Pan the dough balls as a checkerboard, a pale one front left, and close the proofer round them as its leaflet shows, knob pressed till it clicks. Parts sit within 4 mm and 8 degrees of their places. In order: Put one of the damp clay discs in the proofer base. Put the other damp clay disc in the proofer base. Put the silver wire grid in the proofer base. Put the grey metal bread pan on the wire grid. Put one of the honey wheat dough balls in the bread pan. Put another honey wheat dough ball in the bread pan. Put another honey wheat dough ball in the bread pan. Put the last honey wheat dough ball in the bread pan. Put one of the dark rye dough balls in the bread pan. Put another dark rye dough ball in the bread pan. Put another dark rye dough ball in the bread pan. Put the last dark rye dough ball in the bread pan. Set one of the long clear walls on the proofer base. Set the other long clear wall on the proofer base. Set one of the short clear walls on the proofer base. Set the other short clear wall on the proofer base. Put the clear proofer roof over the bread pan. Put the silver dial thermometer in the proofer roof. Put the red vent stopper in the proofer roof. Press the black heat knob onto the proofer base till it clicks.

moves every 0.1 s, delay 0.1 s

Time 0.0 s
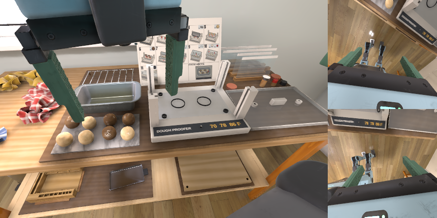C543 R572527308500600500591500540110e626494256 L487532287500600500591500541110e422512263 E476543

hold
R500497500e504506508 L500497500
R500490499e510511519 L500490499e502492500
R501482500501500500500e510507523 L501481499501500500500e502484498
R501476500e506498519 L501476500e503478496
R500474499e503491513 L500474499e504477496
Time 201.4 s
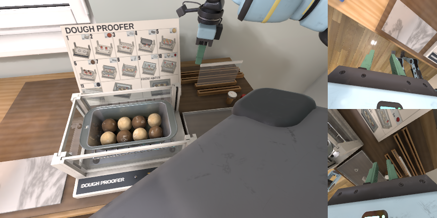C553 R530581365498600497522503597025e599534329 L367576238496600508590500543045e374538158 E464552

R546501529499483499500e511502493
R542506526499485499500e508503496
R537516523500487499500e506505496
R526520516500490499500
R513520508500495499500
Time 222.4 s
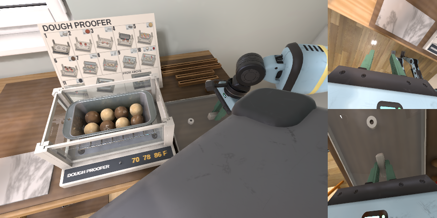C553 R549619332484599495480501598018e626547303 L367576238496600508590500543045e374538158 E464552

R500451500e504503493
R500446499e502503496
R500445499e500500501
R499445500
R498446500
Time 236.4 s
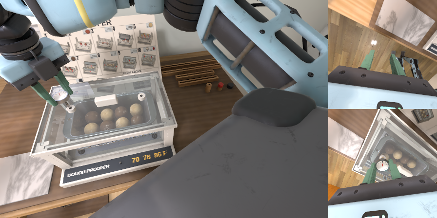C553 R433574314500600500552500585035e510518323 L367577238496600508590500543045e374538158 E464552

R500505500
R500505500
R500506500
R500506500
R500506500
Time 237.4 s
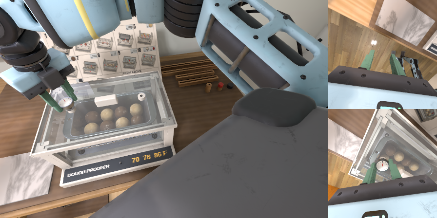C553 R433580314500600500552500585035e509521324 L367577238496600508590500543045e374538158 E464552

R499505500
R500505500
R500505500
R500506500
R500505500
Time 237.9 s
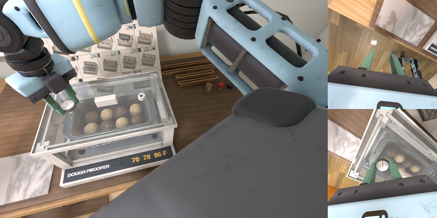C553 R433583314500600500552500585035e509522324 L367577239496600508590500543045e374538158 E464552

R500500500
hold
hold
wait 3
R500500500500500500513
hold
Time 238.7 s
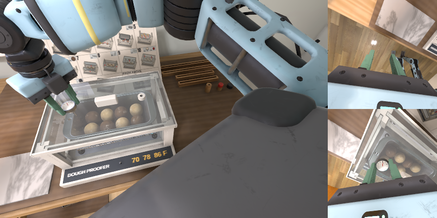C553 R433583314500600500552500585035e509522324 L367577239496600508590500543045e374538158 E464552

hold
hold
R500498500
R500490500
R503481501
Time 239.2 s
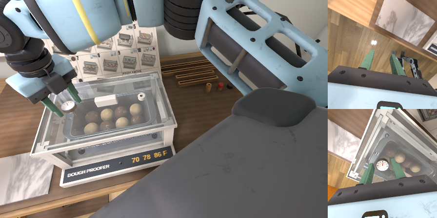C553 R433583314500600500552500585048e509522324 L367577238496600508590500543045e374538158 E464552

R513472506
R525469512
R537480518e538486516
R545494521e543493519
R548502522e546499519
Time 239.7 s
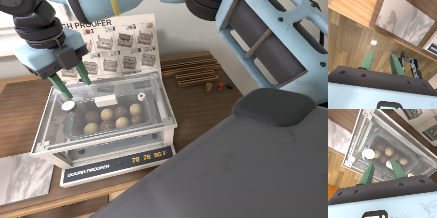C553 R446570320500600500552500585048e520515329 L367577239496600508590500543045e374538158 E464552

R548505523e549503517
R548506523e549505514
R547506522e547505510
R548506523e547506507
R549506523e548507504
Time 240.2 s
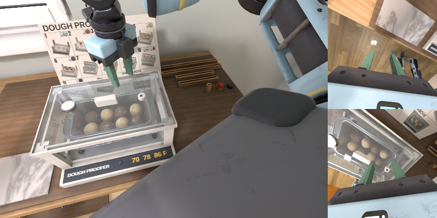C553 R473573332500600500552500585048e547516337 L367576238496600508590500543045e374538158 E464552

R548505523
R547506523
R547506523
R548506523
R548506522e542510490
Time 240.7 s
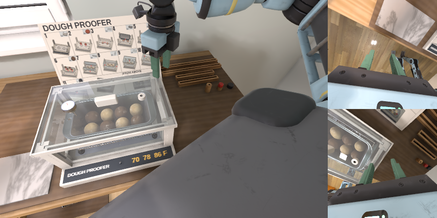C553 R499576345500600500552500585048e574522337 L367576238496600508590500543045e374538158 E464552

R548506522e539509488
R547505523501501500500e539512486
R548506523e536514485
R548506523e531514485
R548506524e529513484
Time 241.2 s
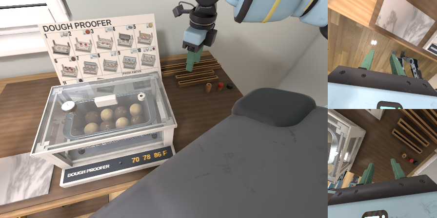C553 R526580358500600500553500585048e596530330 L367577239496600508590500543045e374538158 E464552

R547509523e526512484
R546512522
R544519521
R542525521
R536532518
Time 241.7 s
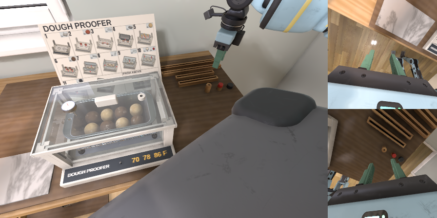C553 R552587370499600500553501585048e610537321 L367577239496600508590500543045e374538158 E464552

R529539514
R520542510
R512540506
R505532503
R501520501
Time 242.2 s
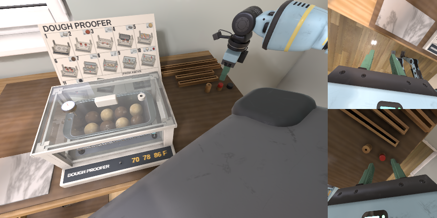C553 R564607375500600499553501585048e614542318 L367577239496600508590500543045e374538158 E464552

R500510500
hold
hold
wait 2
R500504499500500499490
R499509498
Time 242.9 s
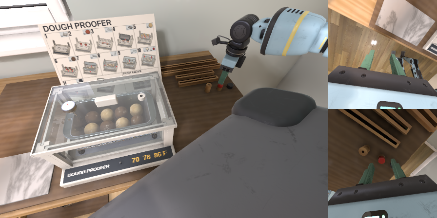C553 R564612376500600500553500585048e614543318 L367577239496600508590500543045e374538158 E464552

R499515498
R500517499
R500514500
R500509500500499500500
R500505500
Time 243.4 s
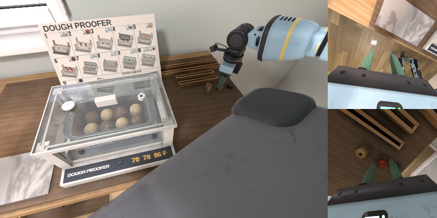C553 R564619375501600500553500585038e613544319 L367577239496600508590500543045e374538158 E464552

hold
hold
R500500500500501500480
hold
hold
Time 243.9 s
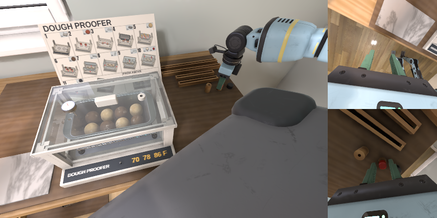C553 R564621375501600500553500585028e612544320 L367577239496600508590500543045e374538158 E464552

hold
R500498500
R500490500500499500496
R500480500
R497468497
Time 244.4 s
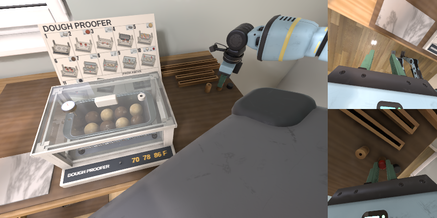C553 R564618375501600500552500585021e613544319 L367577239496600508590500543045e374538158 E464552

R491459494
R482457489
R474461483e495490504 Le499500500
R467469479e491490509
R462474477e488490512
